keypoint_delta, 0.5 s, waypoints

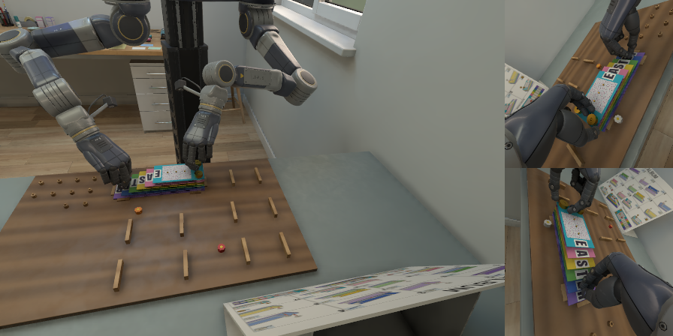R -303 474 510, 0 100 -1, 89 -1 -46, 0, tips 14 39 124, 23 47 124, 6 49 125, -10 41 60, -21 40 55. L -118 440 577, 0 100 0, 31 0 95, 27, tips 15 -26 125, 23 -67 126, 6 -68 125, -10 -40 66, -21 -40 59. Base. Camera 1311, 5 62 79, 100 -8 0

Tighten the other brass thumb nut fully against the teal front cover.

R499505500499500501499500501t501504499i501503501m500499500r500500500l500500500 L499503498483499505518499500t500501500i500499500m500500500r500500499l500500500
